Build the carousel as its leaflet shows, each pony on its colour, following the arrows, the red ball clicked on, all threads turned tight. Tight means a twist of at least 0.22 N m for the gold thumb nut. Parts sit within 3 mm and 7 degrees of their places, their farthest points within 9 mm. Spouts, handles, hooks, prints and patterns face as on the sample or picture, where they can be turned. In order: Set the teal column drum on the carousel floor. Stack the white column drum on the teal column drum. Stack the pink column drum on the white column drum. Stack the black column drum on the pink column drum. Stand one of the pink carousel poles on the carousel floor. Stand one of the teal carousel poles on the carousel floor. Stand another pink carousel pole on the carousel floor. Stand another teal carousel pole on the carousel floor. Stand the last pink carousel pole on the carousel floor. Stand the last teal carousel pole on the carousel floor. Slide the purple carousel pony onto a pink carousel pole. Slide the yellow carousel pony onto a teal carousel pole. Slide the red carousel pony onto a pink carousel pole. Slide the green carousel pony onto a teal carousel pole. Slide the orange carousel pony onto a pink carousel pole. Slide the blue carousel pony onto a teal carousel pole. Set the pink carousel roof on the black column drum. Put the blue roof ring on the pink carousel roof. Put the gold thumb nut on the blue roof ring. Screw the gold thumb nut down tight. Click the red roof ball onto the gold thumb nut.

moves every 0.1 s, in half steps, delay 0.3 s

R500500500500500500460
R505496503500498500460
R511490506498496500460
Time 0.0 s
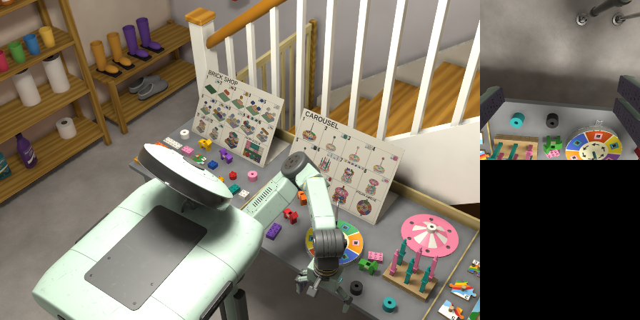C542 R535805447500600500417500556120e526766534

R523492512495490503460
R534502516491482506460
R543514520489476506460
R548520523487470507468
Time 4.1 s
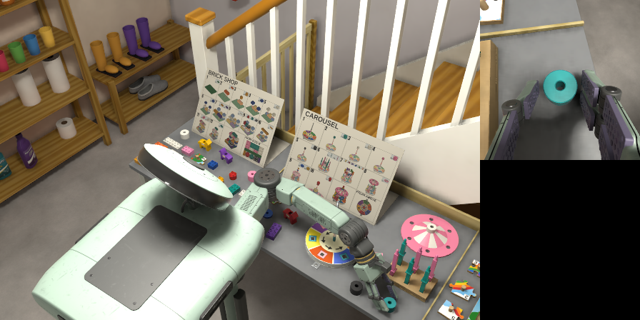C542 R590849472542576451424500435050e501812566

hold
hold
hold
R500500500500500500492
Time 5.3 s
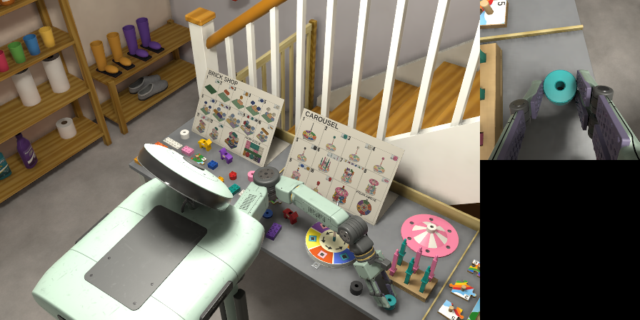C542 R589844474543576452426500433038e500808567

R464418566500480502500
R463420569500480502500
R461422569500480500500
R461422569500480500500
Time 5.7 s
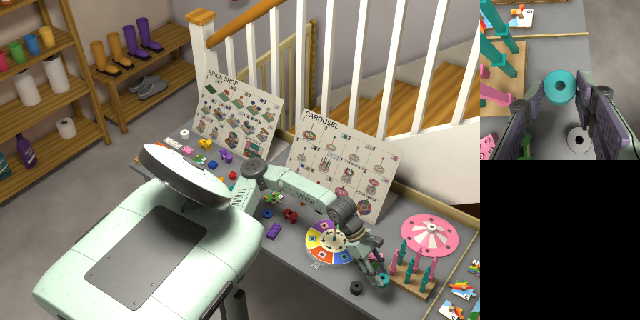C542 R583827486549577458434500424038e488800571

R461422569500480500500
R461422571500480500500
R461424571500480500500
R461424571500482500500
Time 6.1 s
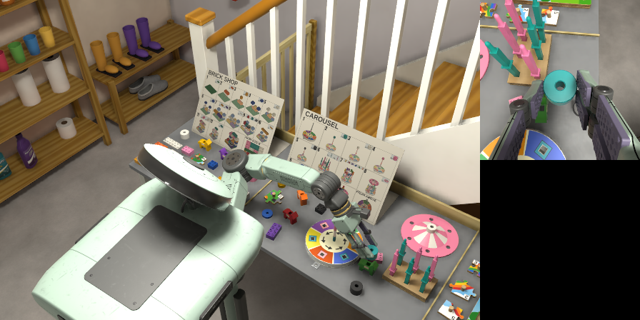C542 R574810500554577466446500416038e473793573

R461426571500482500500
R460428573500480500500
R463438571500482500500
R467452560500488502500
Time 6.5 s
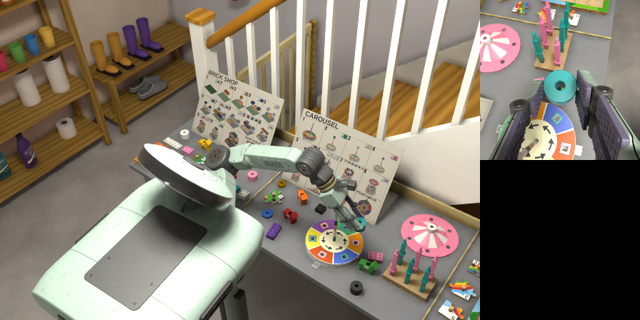C542 R566795515559576473458500409038e460788573

R478478541500492502500
R487498525500496500500
hold
hold
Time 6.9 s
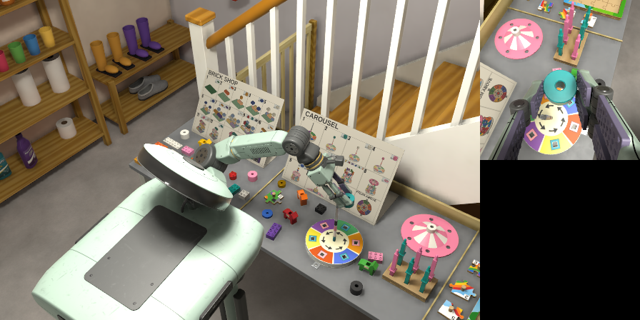C542 R559785527561577479468500405038e452785572

hold
R492502512
R484504524
R481512528498500500500
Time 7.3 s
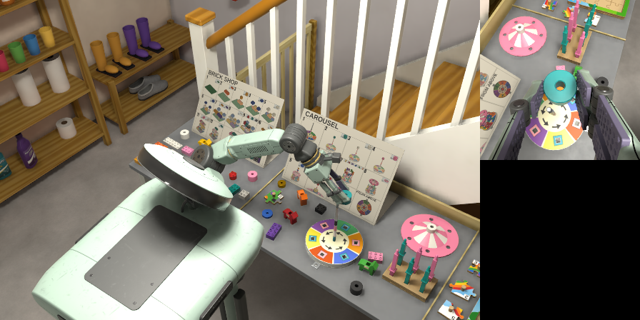C542 R559785528561577479468500405038e451786572

R483522526
R489530517
R495530507
R500530500e498522502
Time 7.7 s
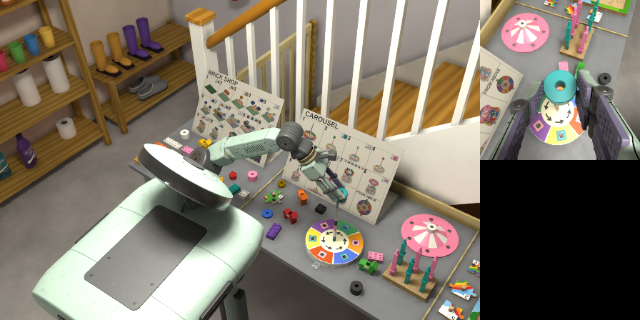C542 R555789534561576479468500405038e446790572

R500532500
R500546500
R500562500
R500572500
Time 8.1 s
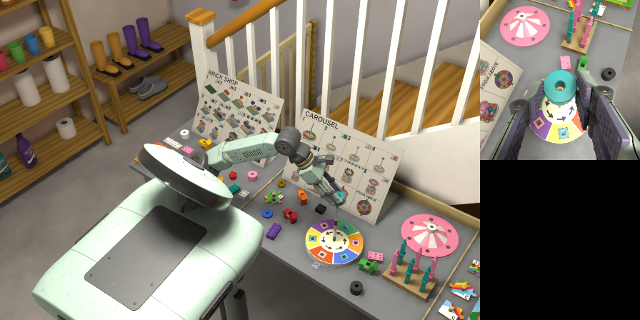C542 R555794534561577479468500405038e445795572

R500578500
R500578500
R500578500
R500580500
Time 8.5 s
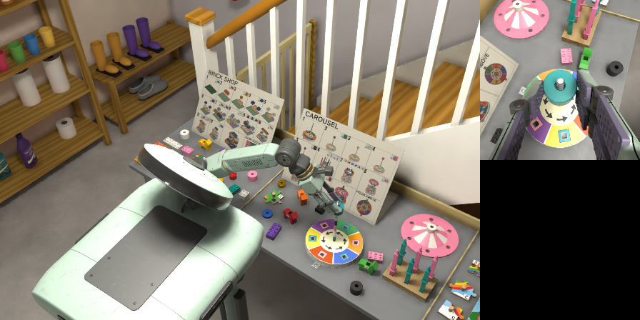C542 R555809534561577479468500405038e442804572

R500578500
R500578500
R500576500
R500570500
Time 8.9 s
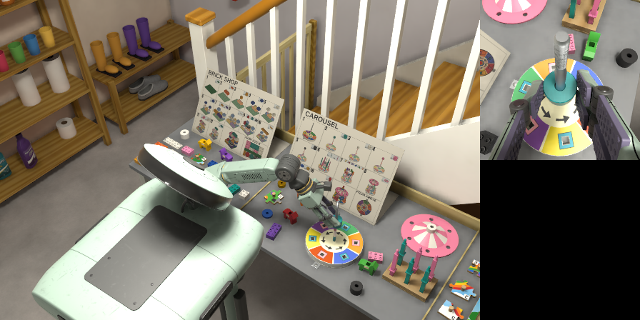C542 R555827534561576479468500405038e438814571

R500560500e492540489
R500542500
R500524500
R500510500
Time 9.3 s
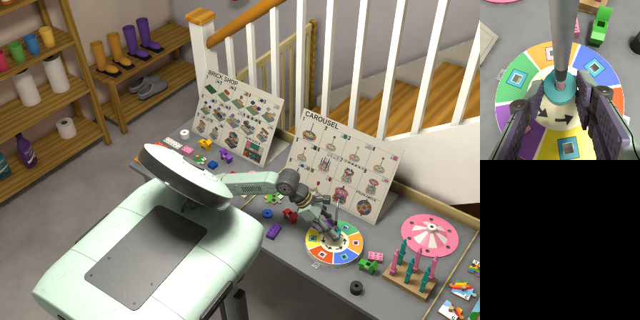C542 R555840534561576479468500405038e435824569

hold
hold
R500500500500500502513
hold
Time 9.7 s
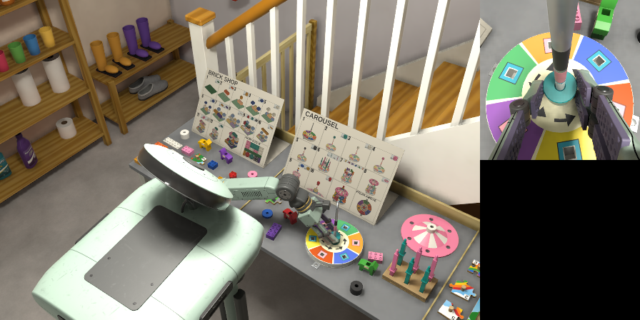C542 R555843534561576479468500405038e435826568

hold
hold
hold
hold
hold
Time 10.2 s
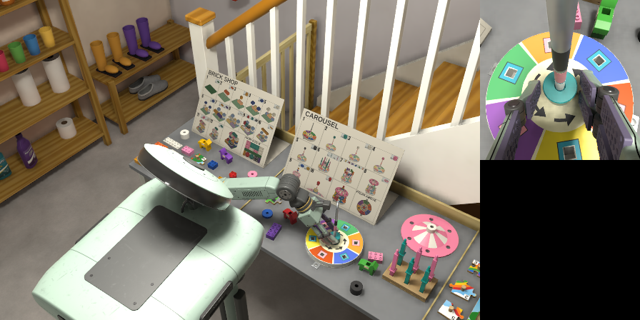C542 R555843534560577479468500405052e435825568

hold
R491490504
R481478506
R466456511
R456440515
R460436516500498500500
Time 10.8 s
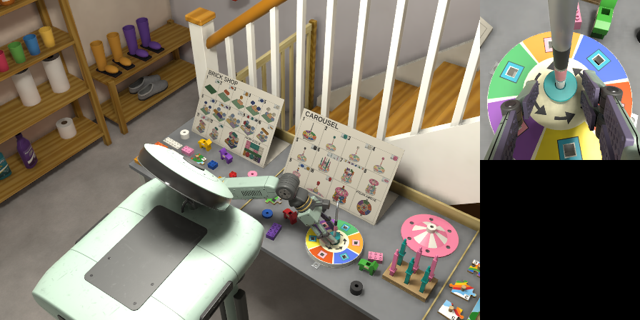C542 R553841535560577479468500405052e433824568

R472446514500496500508
R471462526500492500500
R460478545500486500500
R442488567500478498500
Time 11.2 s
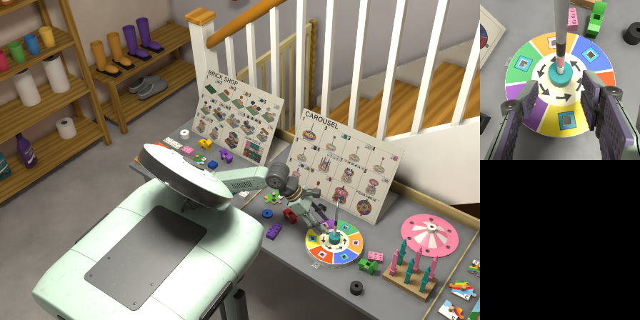C542 R545829538561577480469500405052e427819567

R430492579500474500500
R427496584500472500500
R426498586500470500500
R426500586500470500500
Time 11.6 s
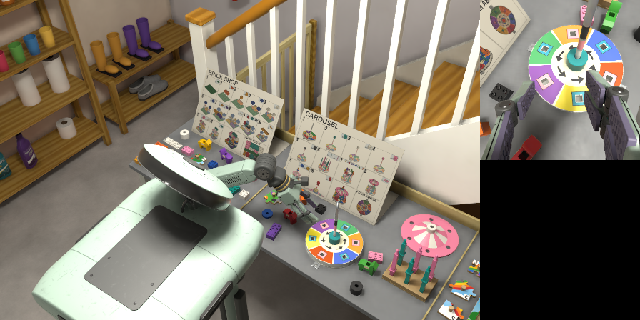C542 R534825550563577489483500402060e415820560

R425500585500470502500
R424500589500470502500
R424500589500470502500e466512462
R426500586500470500500e468510464
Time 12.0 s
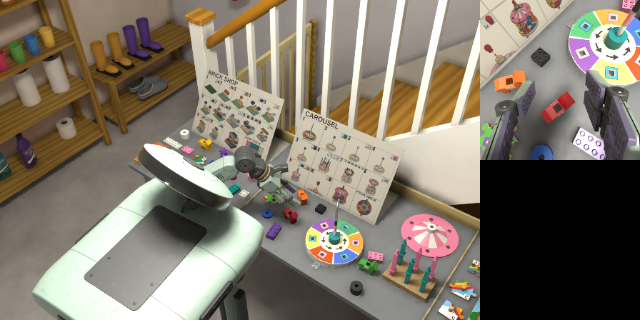C542 R519825568565576502504500400060e402822550

R427500584500470500500e471504467
R424500589500468502500
R426500586500470502500
R424502587502470500500
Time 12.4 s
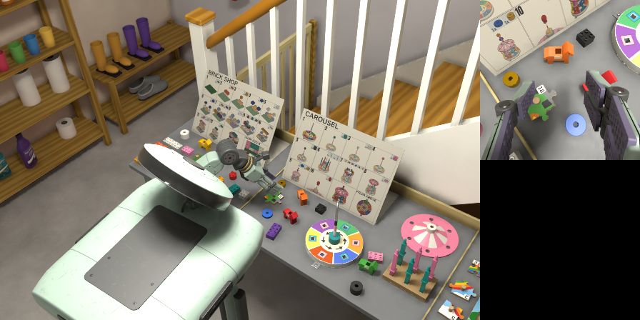C542 R503825586562576516525499403060e395824542

R423500585502470500500
R424500587500470502500
R426500586500468502500
R428500586500470500500
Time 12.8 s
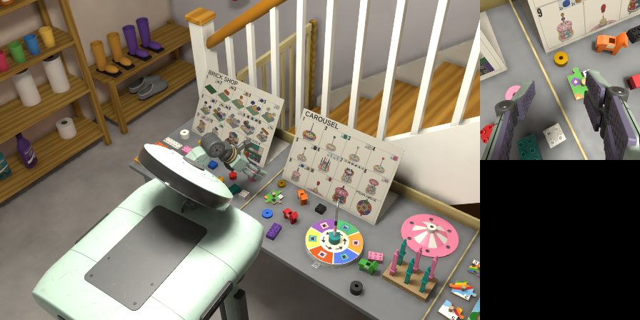C542 R487825604558576529545500411060e391824537

R424500587502468500500
R422500587502468500500
R425500585500470502500
R426500586500470502500
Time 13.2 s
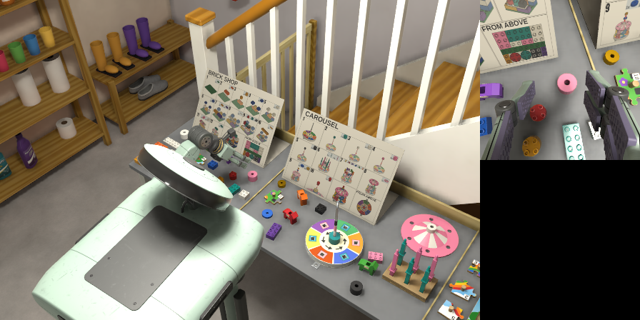C542 R471825623550577541564499423060e390821536

R426500586502470502500
R424500587502470500500
R424500587502468500500
R426500586502468500500
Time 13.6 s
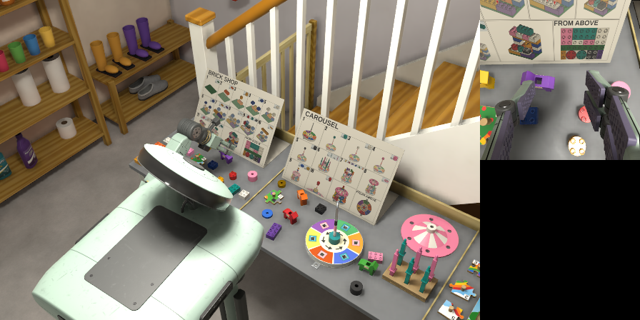C542 R453825643538577551580500440060e391817539

R426500586500468502500
R426500586500470502500
R426502586502470502500
R424506587502470502500
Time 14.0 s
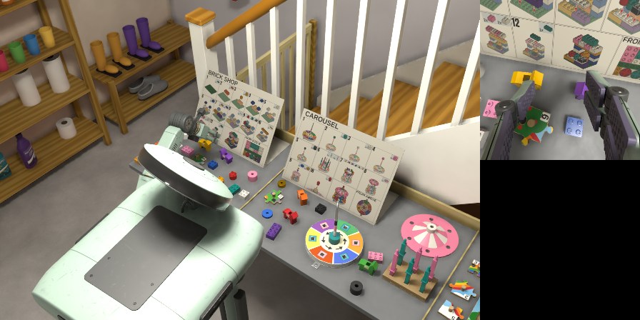C542 R439825659528577557590499457060e395813544

R426510586502470502500
R429518584502470502500
R436530576502472502500
R447544562502478502500
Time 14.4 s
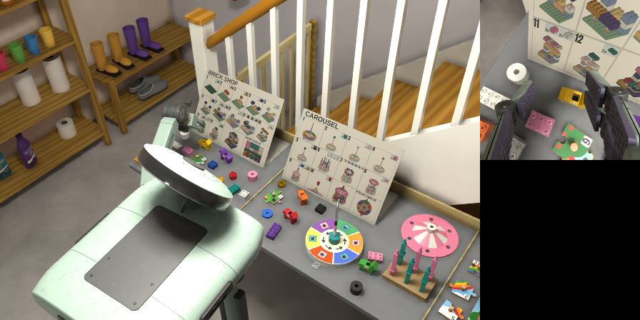C542 R423827677515577562597500477060e404807553

R461554549502486500500
R479550529
R493538514500496502500
R499522506500498502500
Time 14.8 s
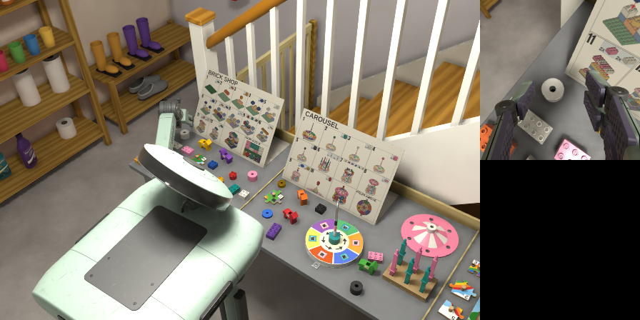C542 R411835690506577564600499492060e416805562

hold
hold
hold
R502508498
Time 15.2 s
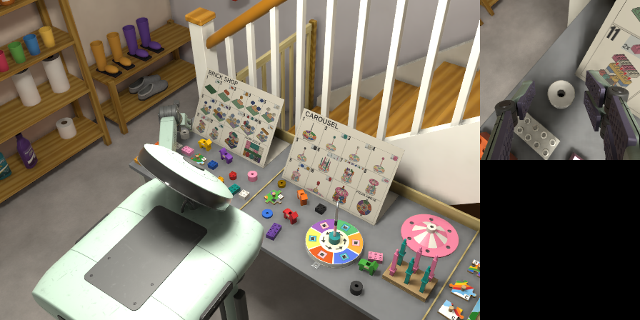C542 R410840691504577564600500493060e419806564

R504520497
R504534497
R504542497502500500490
R502536498
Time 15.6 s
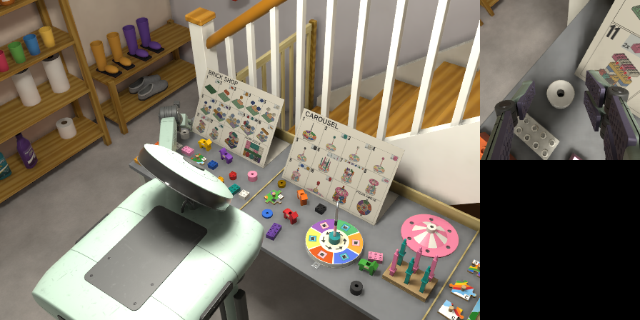C542 R410843691504577564600500493060e418808563

R500524498
R500512500
hold
hold
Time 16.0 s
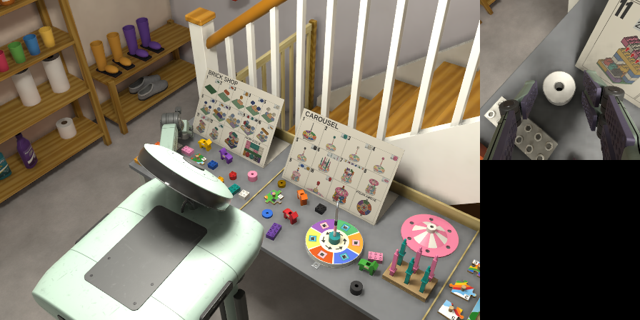C542 R410849691504576565600500493050e416812561

R500498500500500500485
hold
hold
hold
R500500500500500500492
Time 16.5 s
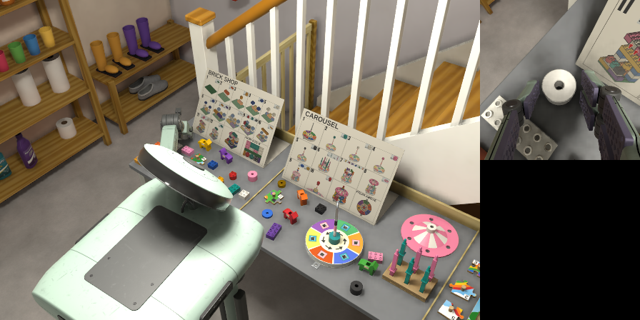C542 R411850691504576565600500493047e416812562

hold
hold
R500500500500500500504
hold
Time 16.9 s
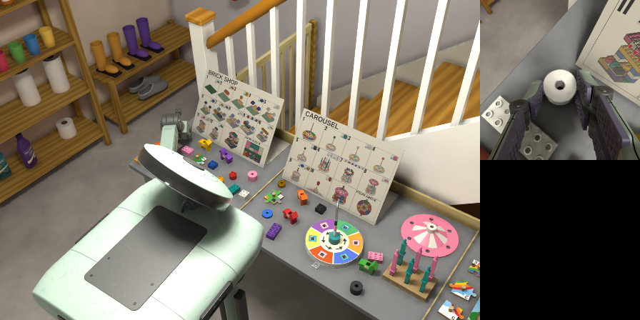C542 R411850691504576565600500493039e416812562

hold
hold
hold
R500486500
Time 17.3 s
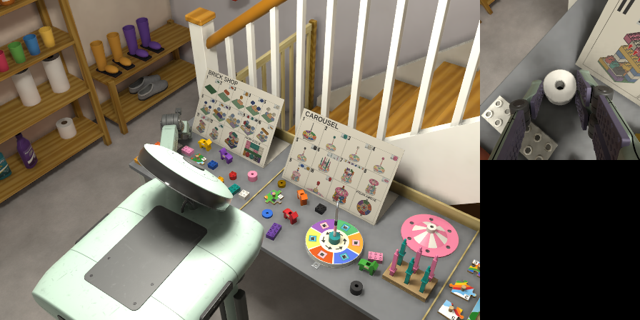C542 R411850691504576565600500493038e416812562

R502470498
R512446487500504500500
R525432472500510500500
R542424455500518500500
R557430439498524500500e452498463
R567444429498530498500
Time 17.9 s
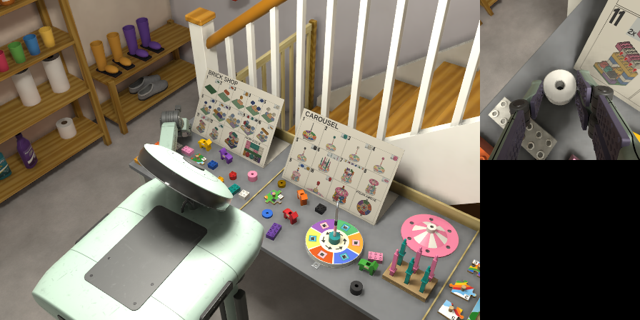C542 R413840688506576565600500490038e412809559

R572454422498532498500
R574460420498532498500
R575466419498532498500
R577470419498532498500
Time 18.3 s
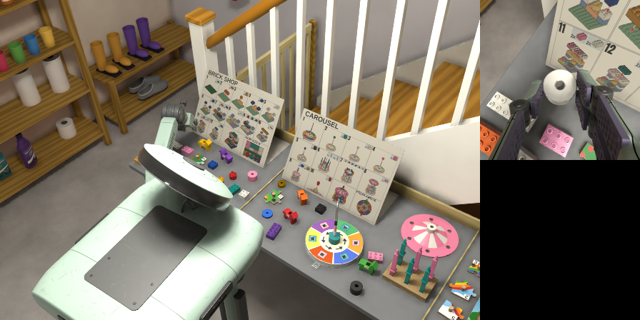C542 R426827674518576562596501472038e402810551

R579472417500532498500
R577472417500532500500
R575472419498532500500
R577470417498534498500
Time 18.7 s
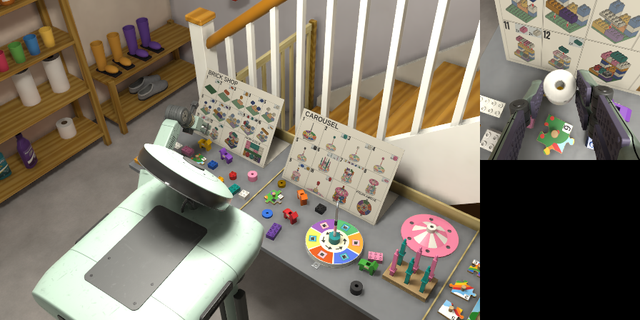C542 R442820657531576557588501452038e395811545

R577470417498532498500
R577472419500532498500
R577470419500532500500
R577472417498532500500
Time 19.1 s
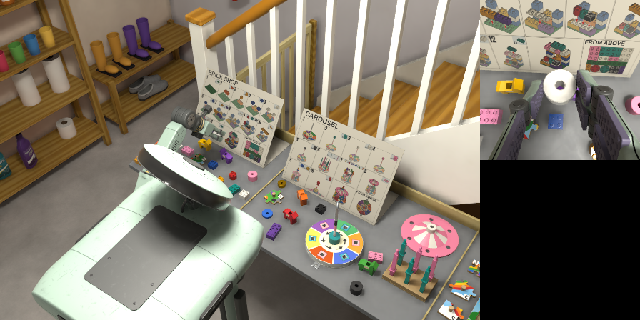C542 R455815642541576550577501436038e392812541

R577470417498532498500e508498511
R579470417498534498500e513500516
R579470417500534498500
R577470417500532500500
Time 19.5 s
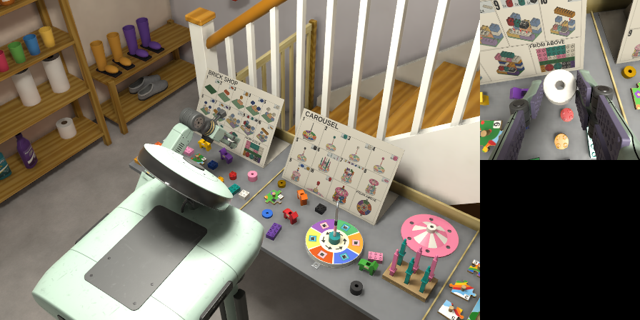C542 R471809625550577540561501421038e392811542

R577470415500532500500
R575470417498532498500
R577470417498532498500
R575470419500530498500
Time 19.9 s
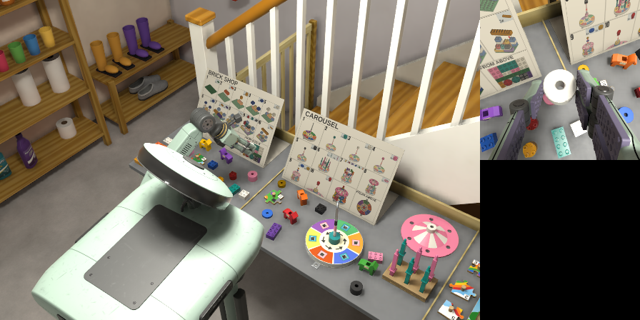C542 R486803608558577528542501409038e395809545

R577470417500532500500
R575470417500532500500
R575470417500530498500
R574470420500530498500
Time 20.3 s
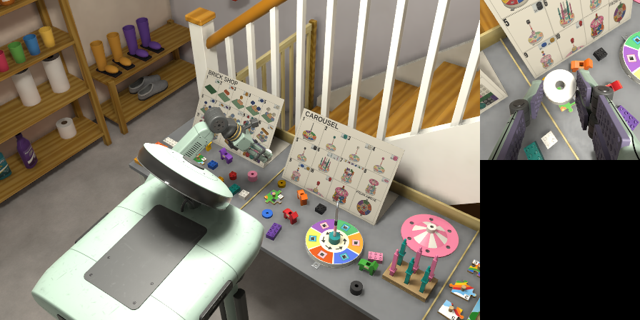C542 R502797591563576514521501402038e401805551

R574470420498530498500
R575472417498532500500
R573474418500530500500
R575474415500530498500
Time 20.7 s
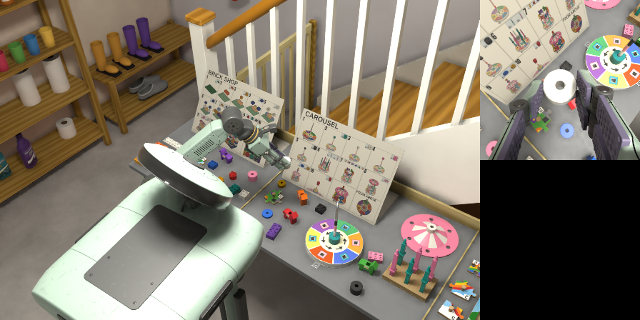C542 R518791573564576499498501400038e411799559

R574478420500528498500
R568486425500522498500
R564496432500516500500
R543506450
